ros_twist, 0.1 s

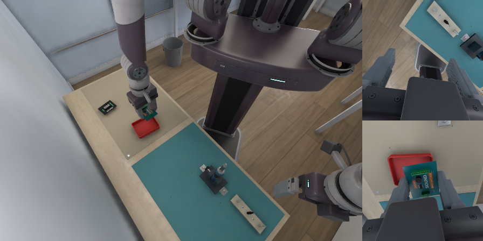R 275 -330 89, 1 1 -100, -89 46 -1, 52. L 433 191 185, 0 0 -100, 0 -100 0, 94. Base. Camera 583 -78 634, -49 -17 -85, -35 94 2

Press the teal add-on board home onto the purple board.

right_twist: {linear: {x: -0.163, y: -0.152, z: 0.020}, angular: {x: 0.02, y: 0.01, z: -0.08}}
right_gripper: {position: 0.042}
left_twist: {linear: {x: 0.000, y: 0.000, z: 0.000}, angular: {x: 0.00, y: 0.00, z: 0.00}}
left_gripper: {position: 0.094}
cmd_vel: {linear: {x: 0.000, y: 0.000}, angular: {z: 0.00}}
